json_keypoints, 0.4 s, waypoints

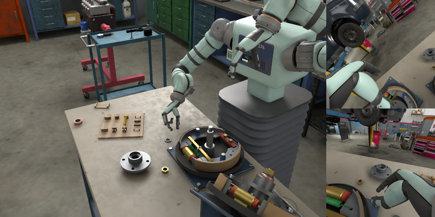R 465 -43 113, 10 61 -78, 97 -24 -7, 6, tips 13 26 105, 13 53 106, 5 36 62. L 444 280 479, 0 1 -100, -100 0 0, 81, tips 13 10 103, 18 -89 104, 3 -90 105. Base. Camera 1031 804 814, -45 -73 -51, -84 54 -3
{"right": {"points": [452.8, -116.8, 206.7, 452.5, -40.1, 113.5, 477.5, -46.4, 111.8], "thumb": [13.1, 26.0, 105.1], "index": [13.3, 52.5, 105.6], "middle": [4.8, 36.3, 62.4]}, "left": {"points": [444.1, 279.3, 599.2, 394.0, 280.0, 479.1, 494.6, 279.9, 479.3], "thumb": [12.7, 10.3, 103.3], "index": [17.8, -89.0, 104.3], "middle": [3.5, -89.5, 105.2]}, "base": [0.0, 0.0, 0.000]}

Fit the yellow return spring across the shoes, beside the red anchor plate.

{"right": {"points": [526.6, -277.3, 199.7, 506.3, -196.1, 112.7, 528.2, -205.3, 102.8], "thumb": [12.9, 26.1, 105.1], "index": [13.2, 52.4, 105.6], "middle": [5.2, 36.3, 62.1]}, "left": {"points": [443.9, 279.0, 599.2, 393.8, 279.8, 479.1, 494.4, 279.6, 479.3]}, "base": [0.1, 0.1, 0.000]}
